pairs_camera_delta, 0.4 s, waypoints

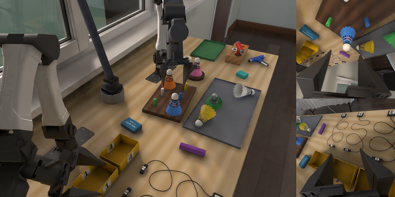R -120 196 587, 80 41 43, -2 74 -67, 75. L 95 -58 886, 6 98 17, 99 -8 10, 75. Camera 624, 0 -80 -60

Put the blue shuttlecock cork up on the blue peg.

L: position x=+4 y=+27 z=+1 rotation rx=-0.8 ry=+0.0 rz=+0.2 grip=-1
